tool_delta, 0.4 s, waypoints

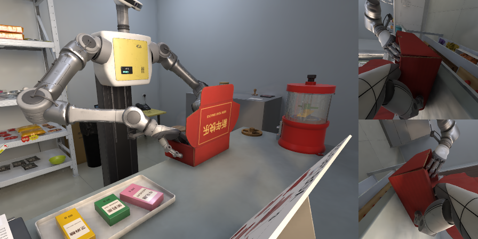R 2 333 699, 48 78 -40, 71 -9 70, 12, tips 21 62 123, 28 86 137, 11 93 141, -12 92 132. L 192 334 898, 52 68 -52, 69 2 72, 6, tips 20 -53 128, 27 -75 137, 7 -75 135, -14 -76 134. Base. Camera 1165, 0 25 97, 100 0 0

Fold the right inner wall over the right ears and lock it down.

R502506503506523492488t503516487i499490499m500500500r500501500 L505502507499496501494t501495497i500503499m500503499r500501499 B500500500
